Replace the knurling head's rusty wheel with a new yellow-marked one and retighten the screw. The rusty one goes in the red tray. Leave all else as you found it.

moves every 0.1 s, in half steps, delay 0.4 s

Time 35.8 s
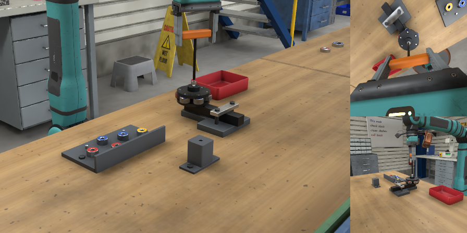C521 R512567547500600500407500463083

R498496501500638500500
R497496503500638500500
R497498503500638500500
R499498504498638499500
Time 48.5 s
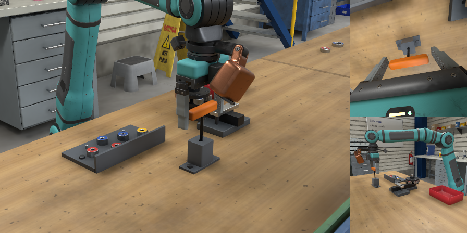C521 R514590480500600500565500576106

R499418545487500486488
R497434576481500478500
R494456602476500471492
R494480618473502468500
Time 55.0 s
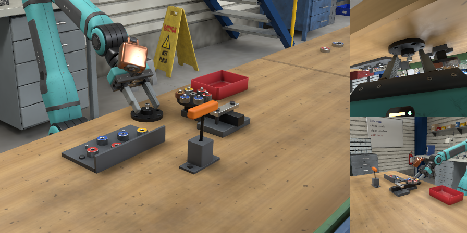C521 R483610545548564440578500562050

hold
R500500500
hold
hold
R500498500
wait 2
R499474502
R499452502502502501500
R501442502512508501500
R503448503524514502496
R508458502534520503500
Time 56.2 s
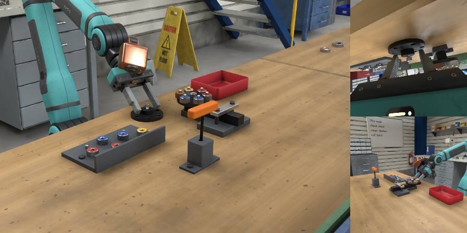C521 R483611545548564440578500562050

R514464504539522502496
R519468505540526504500
R523472506540526504500
R526474505540528506500
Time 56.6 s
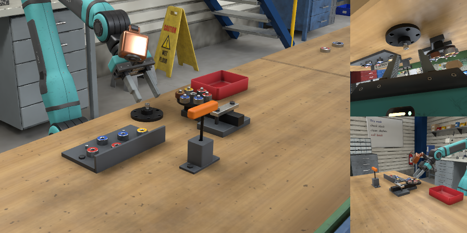C521 R483602546545569443581495558046

R528478505539528508496
R531480506539530510500
R533484507537530510500
R533486507536532511500
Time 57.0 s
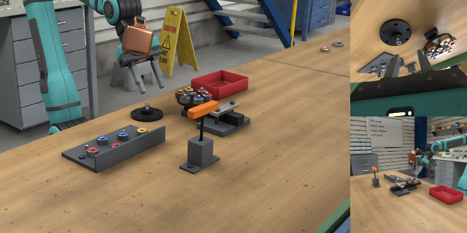C521 R486598546537580453588486546043

R533488507534532513495
R535490507533532515500
R536494505533532515500
R536498505533534517500
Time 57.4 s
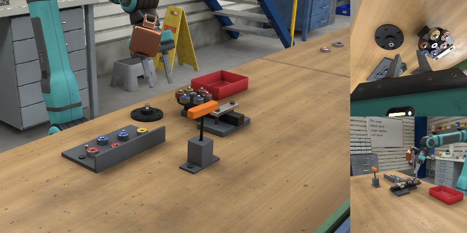C521 R492594547525592469596482523039

R533502507530534518497
R527508507527530517500
R521516506521524514500
R511524505514516510500
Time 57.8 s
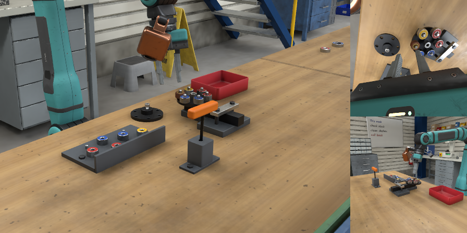C521 R497593548514597482599487505034

R505532503
R499536502
R499536502
R499524502
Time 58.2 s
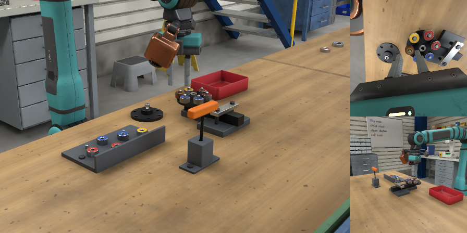C521 R503595548502600498599498484031

R499512502
hold
hold
hold
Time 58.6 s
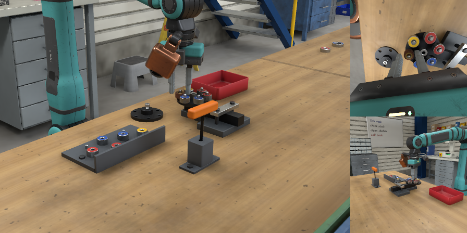C521 R503601549500600500598500482031

R498498501500500500469
hold
hold
hold
hold
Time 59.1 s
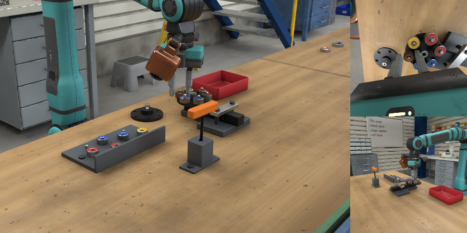C521 R503602549500600500598500482031

hold
R498482501
R499464502
R502450507500496500500
R508450518500492500500
R525460546500480500500
R543476573500468500500
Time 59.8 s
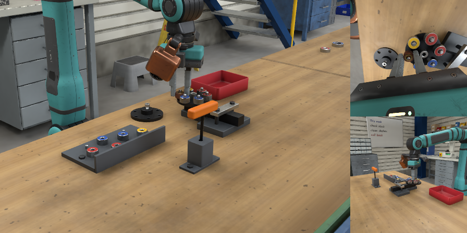C521 R503602549500600500598500482024

R556494595500460500500
R561506607502456499500
R564514612502454499500
R565520614502452499500
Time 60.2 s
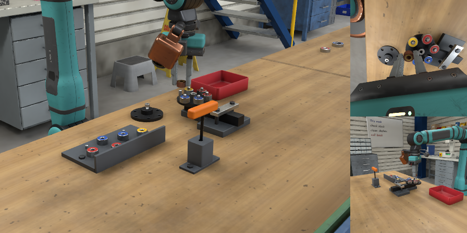C521 R505594551500600500599500486024

R565522614501452498500
R566522612501452498500
R563520609501454498500
R560520604502456501500
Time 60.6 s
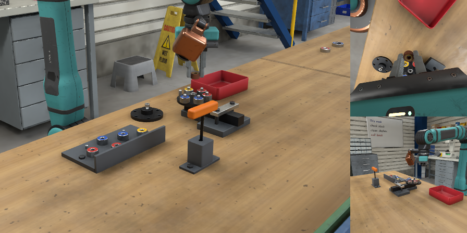C521 R515594568500600500599500510024

R550516587502464501500
R538510568502472499500
R521504538501484498500
R508500518501492498500
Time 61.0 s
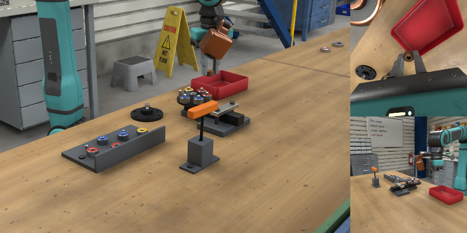C521 R525598584500600499594500534024

hold
hold
hold
hold
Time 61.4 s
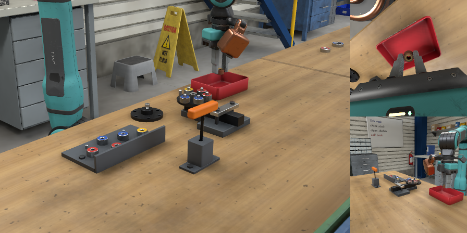C521 R534601598500600500585500553024

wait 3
R498518499
R496538499
R498554499
R498554501
R498546501
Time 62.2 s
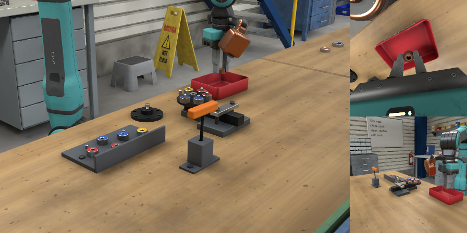C521 R534601599500600500584500554024

R498534501
R498520501
R498508499
hold
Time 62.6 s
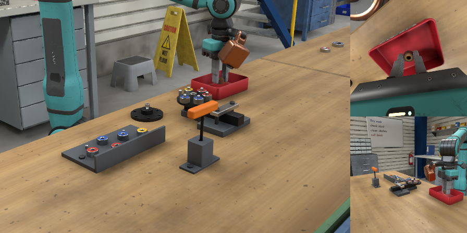C521 R534610599500600500584500554024

hold
hold
R498498501500500500512
hold
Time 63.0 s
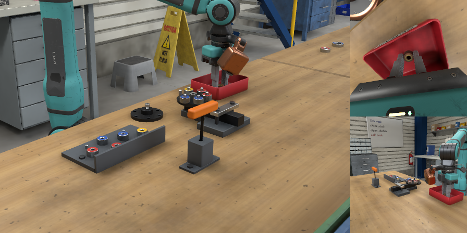C521 R534613599500600500584500554024

hold
hold
hold
hold
R498474499
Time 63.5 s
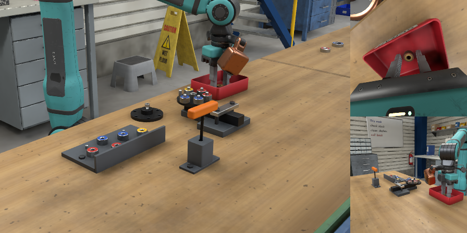C521 R534613599500600500584500554036

R497448497
R487424480500504500500
R473418460500510500500
R459424434500518500500
R446436414500522500500
R439446400500524500500
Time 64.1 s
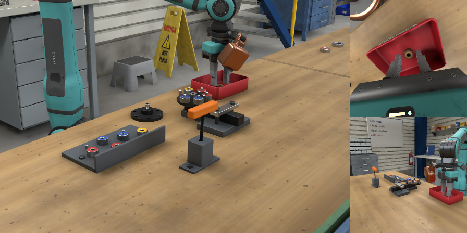C521 R534610599500600500584500554036

R434452394500526500497
R433456392500526500497
R432460389498526499500
R432466389498526501500
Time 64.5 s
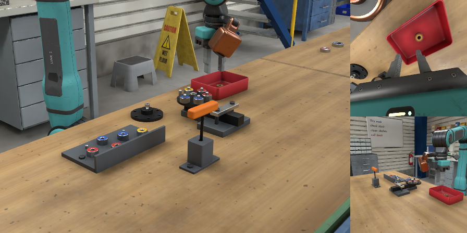C521 R527597588500600500589500545036

R432470389498526501500
R432476387499526502500
R430480387499526502500
R431484385498526501500
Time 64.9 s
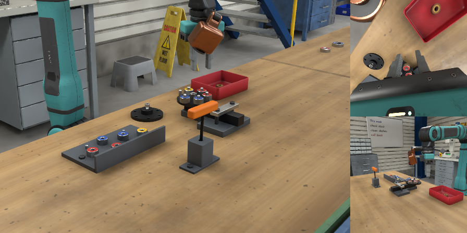C521 R516590569501600501595499532033

R431490385498526501500
R431500385498526501500
R430508387500526500500
R430520387500526500500
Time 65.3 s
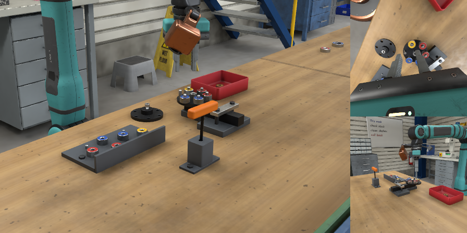C521 R505586551500600501599499517033

R434530390498526499500
R438544397498524501500
R445554409498524501500
R456556431499520502500
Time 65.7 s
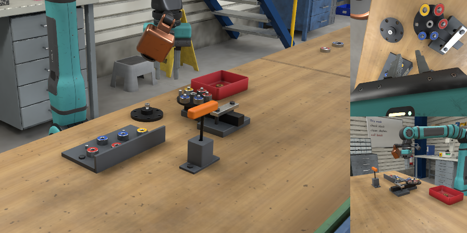C521 R493586532501600501600499502033

R469548451499516502500
R482532473
hold
hold
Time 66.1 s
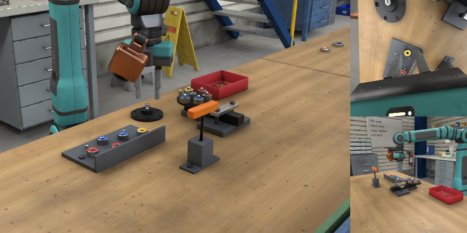C521 R483593515501600500599499488033

R499498502498500499500
hold
hold
R501520502
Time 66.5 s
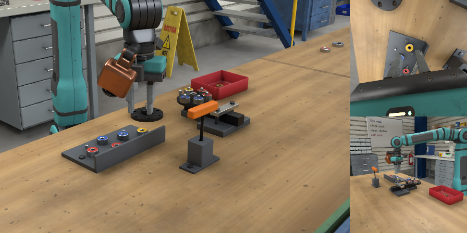C521 R480599510500600501598500482033

R501540502
R501554502
R499554502
R499548502
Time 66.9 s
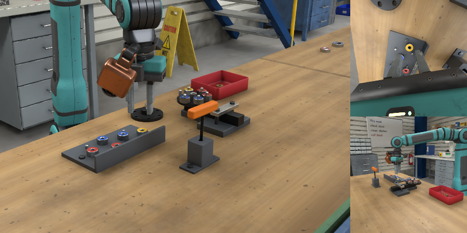C521 R480599510500600500598500482033

R499540502
R499526502
hold
hold
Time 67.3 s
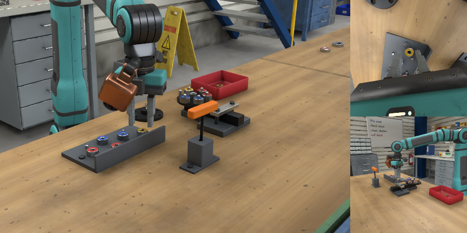C521 R481607510500600500598500482033

hold
hold
hold
R501496504
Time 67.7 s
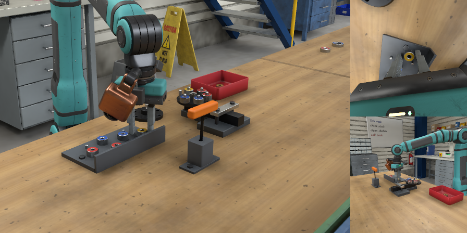C521 R481612510500600500598500482033

hold
hold
hold
hold
R499498502500500500467
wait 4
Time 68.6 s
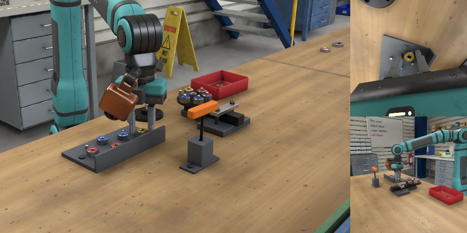C521 R481612510500600500598500482033

hold
R499476502
R502454507
R514432526
R527420548
R539418572
R548418587
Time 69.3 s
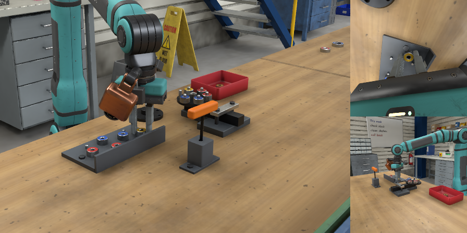C521 R481611510500600500598500482024

R553426598
R556434603
R559444608
R561460609
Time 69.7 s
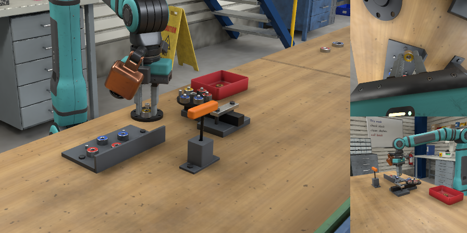C521 R484601514500600500598500482024

R556492601
R550526587502502501500
R532546560
R516552533
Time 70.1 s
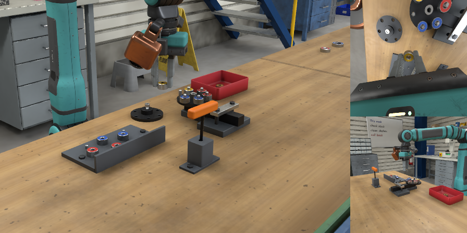C521 R494588532500600499598500482024

R505536512501500498500
hold
hold
hold
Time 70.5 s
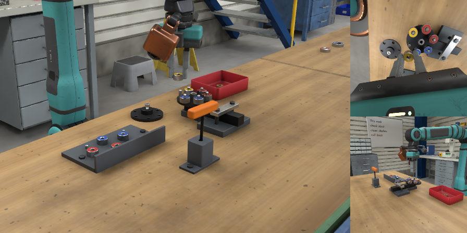C521 R503590547499600500598501482024

R498498501
hold
hold
hold
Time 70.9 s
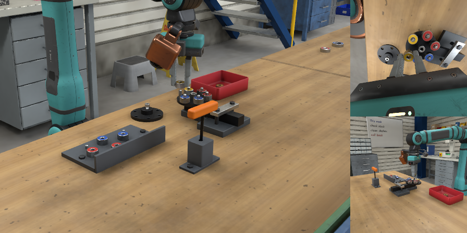C521 R503595549500600500598500482024

R498498501
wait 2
R499506502
R499514502
R499520502
R499522502
R498524501
R498528501
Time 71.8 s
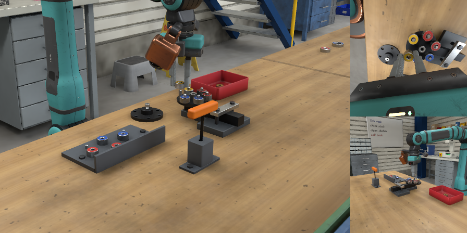C521 R503595549500600500598500482024

R498520501
hold
R498502501
hold
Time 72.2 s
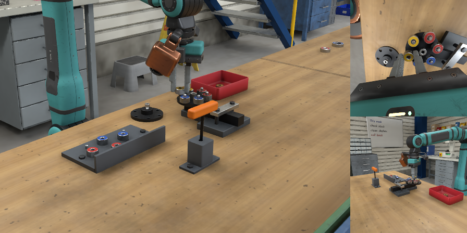C521 R503600549500600500598500482024

hold
R498498501500500500510
R498498501500500500506
hold
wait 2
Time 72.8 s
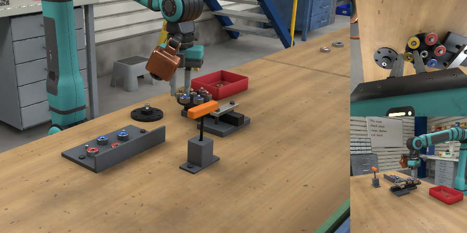C521 R503602549500600500598500482024

hold
R499478502
R498460501498498499503
R493452502493492496500
R484456504486484490503
R476468506479476486500
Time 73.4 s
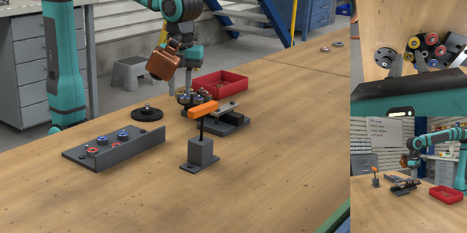C521 R503602549500600500598500482030

R466476510475472483503
R462484511472468482500
R460488510469468484503
R458492512469468486500
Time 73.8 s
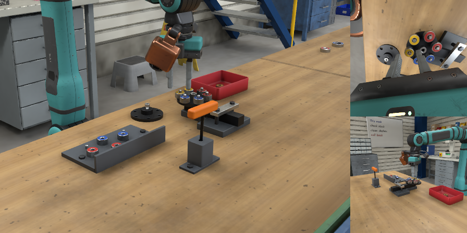C521 R503596549501600498599498484036

R460494512469470486503
R460496512468470488500
R460496512466472489503
R458496512465472491500
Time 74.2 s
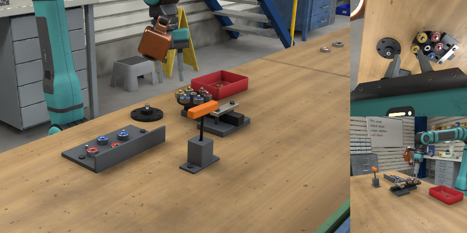C521 R497593550513598483599487504042

R457496514465472491503
R457496514465472491500
R457496514463472492503
R457496514462474494500
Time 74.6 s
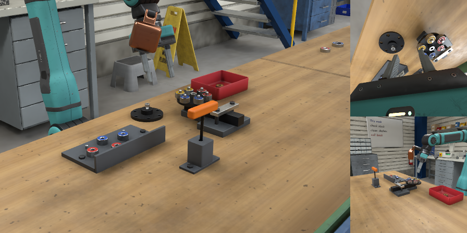C521 R491592552523593471596483522048

R457494514460476494503
R460494512462478496500
R462492513464480497500
R468492510469484498500
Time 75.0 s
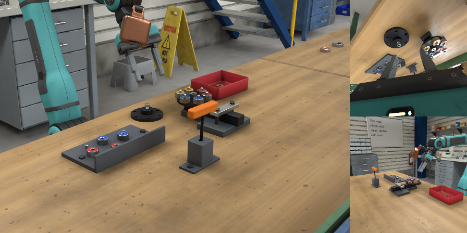C521 R483592554535582456589485543054

R475494508478488498500
hold
R493498502494496500500
R498498499
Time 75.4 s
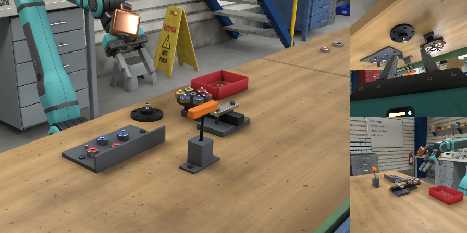C521 R477591556544570444582494557057

hold
hold
hold
hold
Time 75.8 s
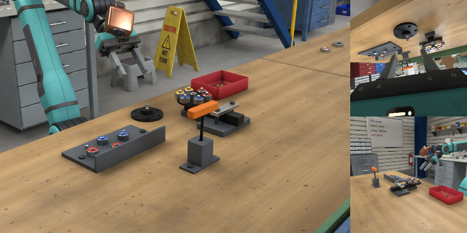C521 R473590557547564440579500562057

R500500500
R501500498
hold
hold
R500500500
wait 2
R509514488
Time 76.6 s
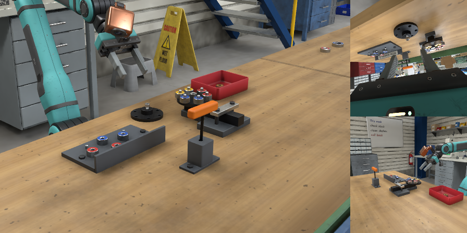C521 R473590557548564440578500562057

R519532476
R531556459
R538570450
R538574450
R531568459
R522558471
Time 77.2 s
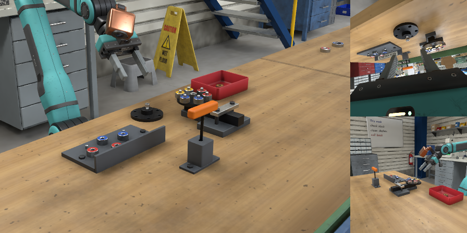C521 R475593555548564440578500562057

R515546481
R507528489
hold
hold
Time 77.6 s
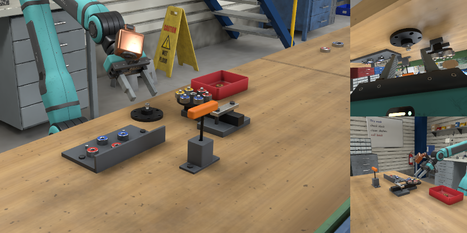C521 R481604547547564440578500562057

hold
R499498502
hold
hold
